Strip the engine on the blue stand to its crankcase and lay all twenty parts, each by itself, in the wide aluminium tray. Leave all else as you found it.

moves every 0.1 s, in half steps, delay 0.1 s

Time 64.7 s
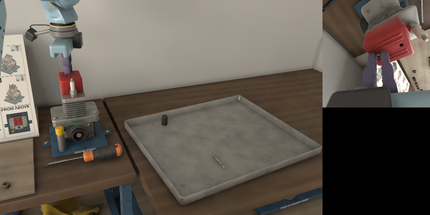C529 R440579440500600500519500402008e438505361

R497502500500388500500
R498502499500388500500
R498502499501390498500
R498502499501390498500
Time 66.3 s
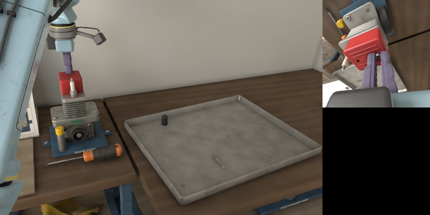C529 R441579438501600500470500595008e459507361

R499504502499412502500
R498504499499450502500
R498506499
hold
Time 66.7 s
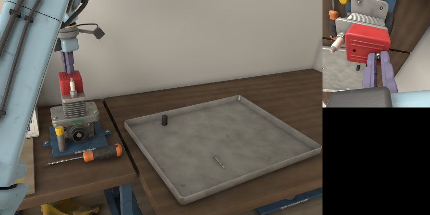C529 R441579439500600501426500568008e464508362

hold
R500500500500500500500
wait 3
R500500500500500500510
R500500500500500500508
hold
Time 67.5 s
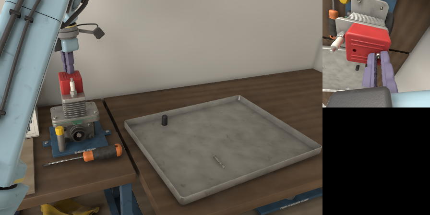C529 R441579439500600501426500567008e464508362

hold
R500500500500510500500
R497502498499548502500
R496504495499584502500
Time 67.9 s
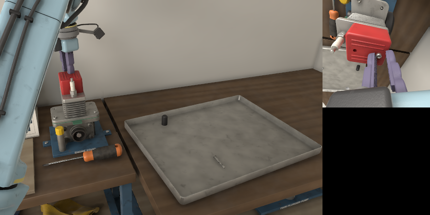C529 R441579438500600500428500569016e464508362

R495504494500600500500
R495502497498604499500
R494502498500606500500
R494502501500606500500
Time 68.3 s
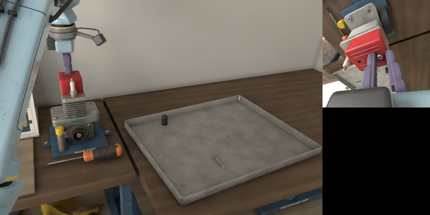C529 R440579438500600500489500599016e459506361

R496502499500606500500
R493502503498606499500
R495502504498604499500e480500503
R495502507500608500500
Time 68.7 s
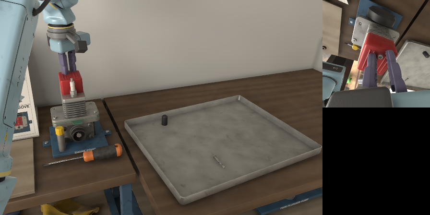C529 R439579438500600500563500578016e453505361

R501502506500610500500
R498502506500612500500
R498502506500610500500
R500502507500610500500
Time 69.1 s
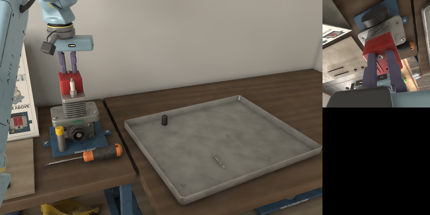C529 R439579439500600500600500507016e448505361

R503500507499610502500
R504500505499612502500
R504500505500610500500
R505500503500612500500
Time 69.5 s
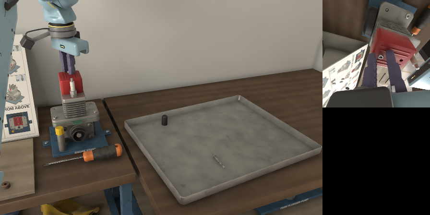C529 R439579440500600500573500432016e442505362

R506500502500612500500
R507500500500612500500
R504500501500610500500e482502502
R506500499500610500500
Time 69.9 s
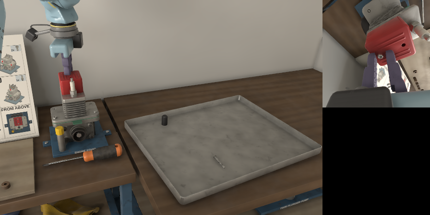C529 R440579441500600500489500401016e436506362

R507500497500616500500
R503500495499614502500
R503500495499614502500
R503500495500586500500
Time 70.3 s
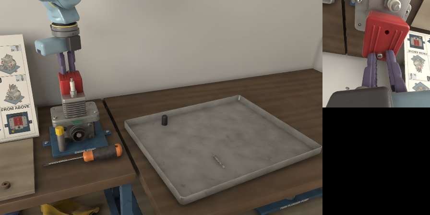C529 R441579440500600500424500435016e431506362

R498500496501540498484
R497500498
hold
hold
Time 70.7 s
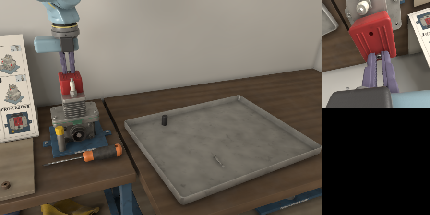C529 R441579439500600500405500469009e428507362

hold
hold
hold
R499500502500470500500
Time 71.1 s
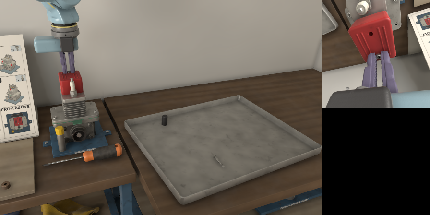C529 R441579439500600500405500469008e428507361

R498500503500424500500
R498500503500394500500
R496500502500388500500
R496500502500388500500
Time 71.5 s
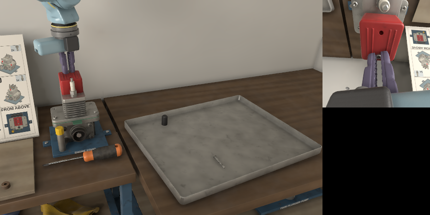C529 R441579440500600500429500429008e431506361

R496500502500390500500
R496502502500388500500
R497502500500388500500
R496502499500388500500e534500500
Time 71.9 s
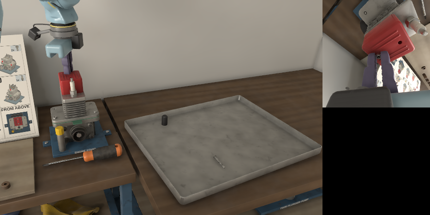C529 R440579440500600500515500401008e439505361

R496502499500390500500
R496502499500390500500
R498502499500390500500
R498502499500390500500
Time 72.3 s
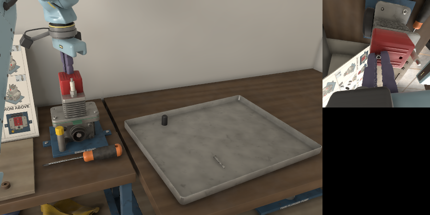C529 R439579439500600500577500436008e444505361

R498502499500388500500
R498502499500390500500
R498502499500390500500
R501502498500390500500
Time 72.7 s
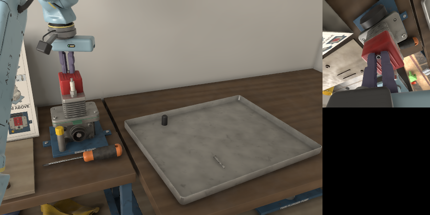C529 R439579439500600500599500514008e449505361

R501504498500390500500
R501504498502392501500
R500504500502394501500
R500504500499394502500e531508505
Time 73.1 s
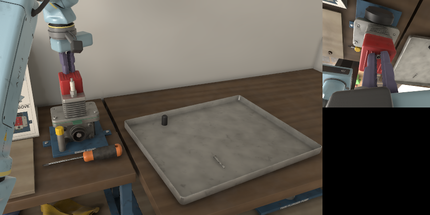C529 R440579438500600500558500581008e454505361

R502504501499394502500
R502504501499394502500
R502504501500394500500
R502504501499394502500
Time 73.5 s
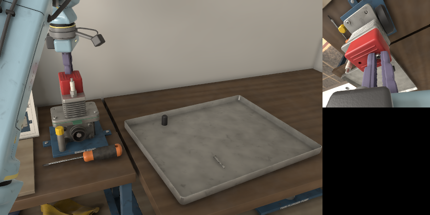C529 R441579438500600500473500596008e461507362

R500504503499404502500
R499504502499442502500
hold
hold
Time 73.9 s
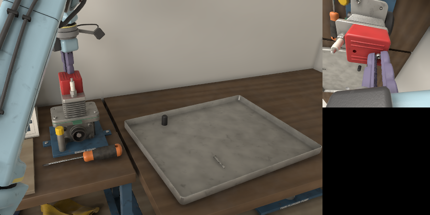C529 R441579439500600500427500569008e463508362

R500500500500500500500
hold
hold
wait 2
R500500500500500500510
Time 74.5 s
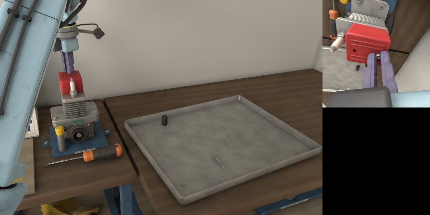C529 R441579439500600500426500568008e463508362

R500500500500500500508
hold
hold
R498502499500520500500
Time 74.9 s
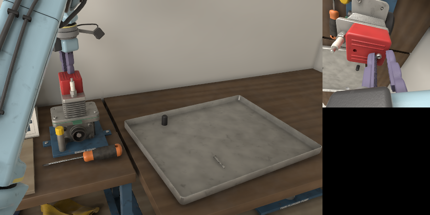C529 R441579438500600500426500568016e463508362

R498502496500562500500
R496504495500594500500
R495502497500606500500
R496502499500604500500
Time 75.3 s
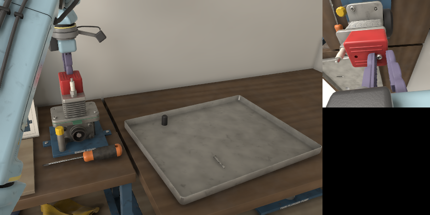C529 R441579438500600500459500591016e461507361

R496502499500606500500
R496502499500606500500
R493502503500606500500
R492502504500606500500
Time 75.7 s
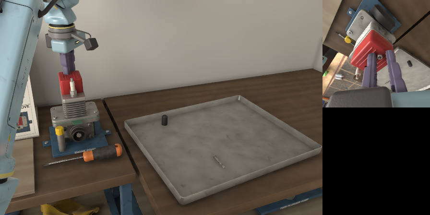C529 R440579438500600500536500593016e455505361

R495502504500608500500e479500502
R495502504500610500500
R497502508500610500500
R497502508500608500500
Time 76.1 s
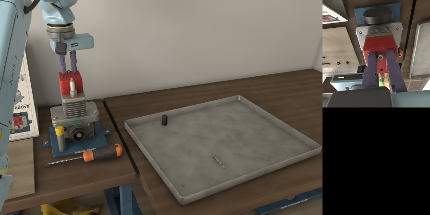C529 R439579438500600500596500530016e448505361

R500502507500610500500
R501502506500612500500
R503502507499612502500
R504500505499610502500
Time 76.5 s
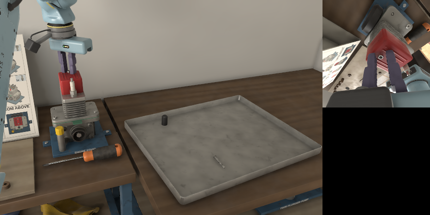C529 R439579440500600500591500459016e444505361

R504500505500610500500
R505500503500612500500
R506500502500610500500
R507500500500610500500e482502502
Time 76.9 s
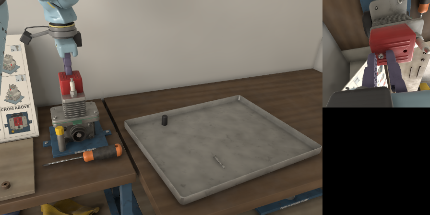C529 R440579441500600500521500402016e437506362

R506500499500612500500
R507500497500614500500
R505500496499616502500
R505500496499616502500
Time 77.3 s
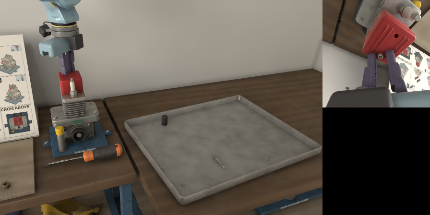C529 R441579441500600500451500413016e433506362

R505500496500608500500
R499500494501566498500
R495500497500524500484
hold
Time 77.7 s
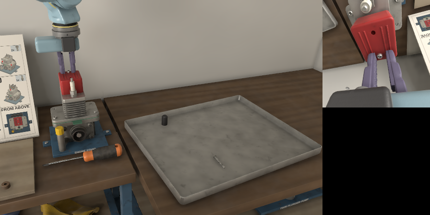C529 R441579440500600500405500468016e427507362

hold
hold
hold
hold
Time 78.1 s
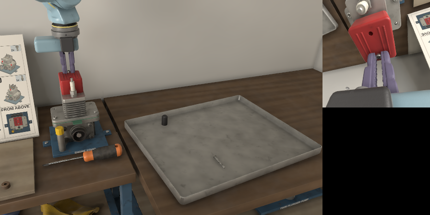C529 R441579440500600500405500469008e427507362

R500500500500492500500
R499500502500452500500
R498500503500408500500
R496500502500386500500
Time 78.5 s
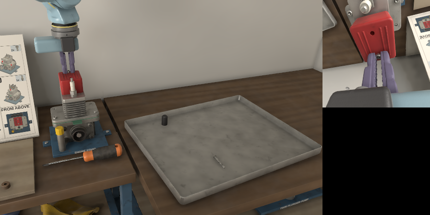C529 R441579440500600499410500456008e428507362

R496500502500384500500
R496500502500388500500
R496502502502388501500
R497502500502388501500
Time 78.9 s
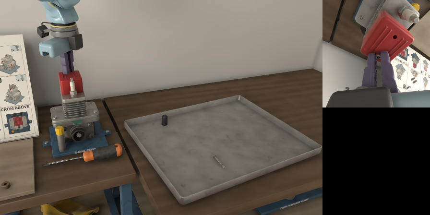C529 R440579440500600500484500401008e436506362

R497502500500388500500e533496499
R497502500500390500500
R497502500500392500500
R497502500501390498500
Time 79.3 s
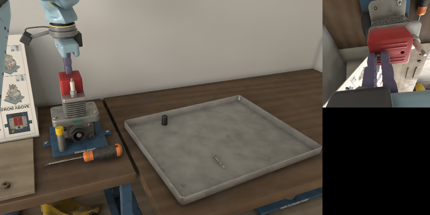C529 R440579440500600499563500422008e442505361

R498502499503390500500
R498502499500390500500
R498502499500388500500
R498502499502388501500
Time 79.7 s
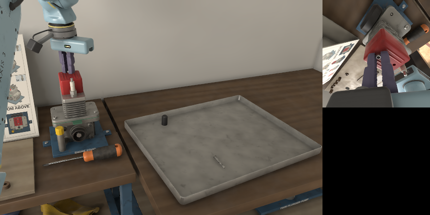C529 R439579439500600499600500492008e447505361

R500502500502388501500
R500504500500390500500
R500504500502390501500e532506500
R500504500502390501500
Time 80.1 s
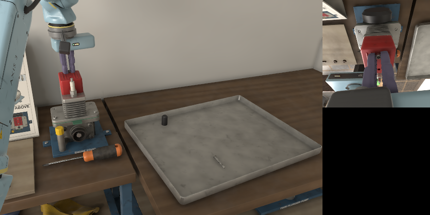C529 R440579438500600499579500561008e451505361

R500504500500390500500
R500504500499394502500
R502504501499392502500
R502504501499394502500
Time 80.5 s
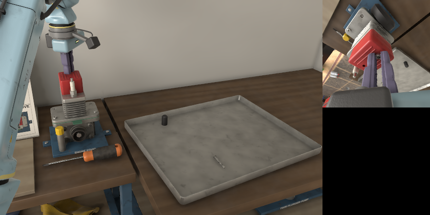C529 R440579438500600500510500599008e457506361

R500504503499394502500
R500504503499396502500
R499504502499428502500
R497504500499468502500
